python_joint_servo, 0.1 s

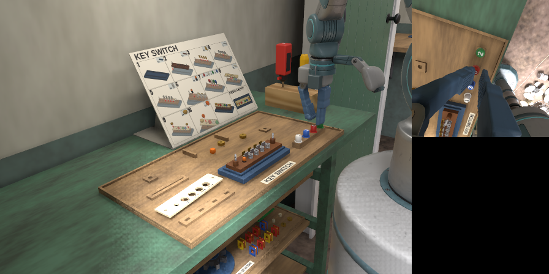R joints 20 36 113 0 30 -133, 502 -168 66, 0 0 -100, -92 -39 0, 13. Torso joints 219. Camera -243 485 442, 85 -35 -40, -41 -91 -6
arm.servo_j([0.342, 0.637, 1.971, 0.001, 0.529, -2.315])
arm.gripper.move(0.013)
torso.move(0.219)

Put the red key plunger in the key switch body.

arm.servo_j([0.340, 0.651, 1.960, -0.009, 0.535, -2.304])
arm.gripper.move(0.026)
